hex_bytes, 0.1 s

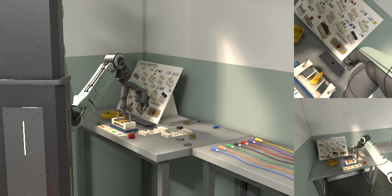R -64 444 2070, 0 100 0, 71 0 70, 98, tips 20 -2 149, 31 115 151, 8 116 150, -14 49 79. Base. Camera 545, 0 19 98, 100 0 0

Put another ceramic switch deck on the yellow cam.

79885680B80480069D49C80082A8018037D08038007DC800800800800800800800
